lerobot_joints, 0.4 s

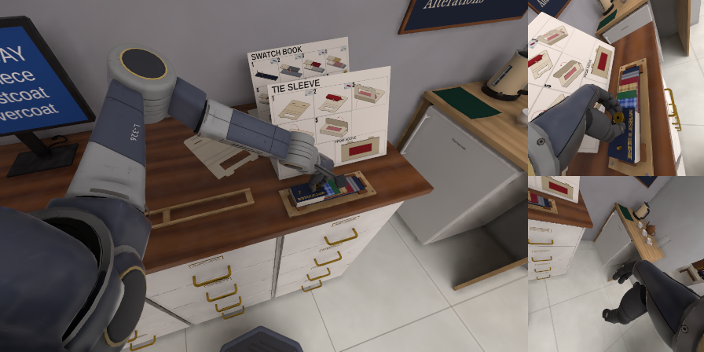R joints 13 105 77 122 -78 -114 -120, 252 -451 239, 0 0 -100, 99 -17 0, 63, tips 15 8 124, 24 85 125, 6 86 125, -10 40 66, -21 39 60. L joints 21 98 -119 89 61 -38 66, 551 29 64, 0 0 -100, -92 40 0, 18, tips 16 -29 124, 23 -62 125, 6 -62 125, -10 -43 56, -22 -42 51. Torso joints 758. Base. Head 21 50. Camera 107 28 604, 60 23 -77, 36 -93 0
{"right_j1.pos": 13.3, "right_j2.pos": 104.5, "right_j3.pos": 77.1, "right_j4.pos": 122.2, "right_j5.pos": -77.7, "right_j6.pos": -113.9, "right_j7.pos": -120.3, "right_grip.pos": 65, "right_thumb_x.pos": 14.8, "right_thumb_y.pos": 8.0, "right_thumb_z.pos": 124.5, "right_index_x.pos": 23.8, "right_index_y.pos": 85.4, "right_index_z.pos": 125.2, "right_middle_x.pos": 6.1, "right_middle_y.pos": 85.7, "right_middle_z.pos": 125.3, "right_ring_x.pos": -9.7, "right_ring_y.pos": 40.2, "right_ring_z.pos": 65.9, "right_little_x.pos": -20.9, "right_little_y.pos": 38.9, "right_little_z.pos": 59.7, "left_j1.pos": 20.6, "left_j2.pos": 98.1, "left_j3.pos": -119.3, "left_j4.pos": 88.7, "left_j5.pos": 60.9, "left_j6.pos": -38.0, "left_j7.pos": 66.2, "left_grip.pos": 19, "left_thumb_x.pos": 15.6, "left_thumb_y.pos": -28.9, "left_thumb_z.pos": 124.1, "left_index_x.pos": 23.3, "left_index_y.pos": -62.3, "left_index_z.pos": 125.2, "left_middle_x.pos": 6.2, "left_middle_y.pos": -62.3, "left_middle_z.pos": 125.3, "left_ring_x.pos": -10.3, "left_ring_y.pos": -43.0, "left_ring_z.pos": 56.0, "left_little_x.pos": -21.7, "left_little_y.pos": -41.8, "left_little_z.pos": 51.2, "t1.pos": 757.6, "forward.pos": 0.0, "left.pos": 0.0, "turn_left.pos": 0.0, "pan.pos": 21.0, "tilt.pos": 50.1}

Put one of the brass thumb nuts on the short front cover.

{"right_j1.pos": 13.3, "right_j2.pos": 104.5, "right_j3.pos": 77.1, "right_j4.pos": 122.2, "right_j5.pos": -77.7, "right_j6.pos": -113.9, "right_j7.pos": -120.3, "right_grip.pos": 65, "right_thumb_x.pos": 14.8, "right_thumb_y.pos": 7.5, "right_thumb_z.pos": 124.5, "right_index_x.pos": 23.8, "right_index_y.pos": 85.9, "right_index_z.pos": 125.2, "right_middle_x.pos": 6.6, "right_middle_y.pos": 85.7, "right_middle_z.pos": 125.3, "right_ring_x.pos": -9.7, "right_ring_y.pos": 40.1, "right_ring_z.pos": 65.9, "right_little_x.pos": -20.6, "right_little_y.pos": 38.9, "right_little_z.pos": 59.8, "left_j1.pos": 21.0, "left_j2.pos": 98.0, "left_j3.pos": -119.3, "left_j4.pos": 88.6, "left_j5.pos": 61.4, "left_j6.pos": -36.8, "left_j7.pos": 64.7, "left_grip.pos": 27, "left_thumb_x.pos": 15.6, "left_thumb_y.pos": -25.8, "left_thumb_z.pos": 124.1, "left_index_x.pos": 23.5, "left_index_y.pos": -66.4, "left_index_z.pos": 125.2, "left_middle_x.pos": 6.1, "left_middle_y.pos": -66.4, "left_middle_z.pos": 125.3, "left_ring_x.pos": -10.4, "left_ring_y.pos": -43.2, "left_ring_z.pos": 55.5, "left_little_x.pos": -21.9, "left_little_y.pos": -41.7, "left_little_z.pos": 51.6, "t1.pos": 757.5, "forward.pos": 0.0, "left.pos": 0.0, "turn_left.pos": 0.0, "pan.pos": 21.1, "tilt.pos": 50.0}
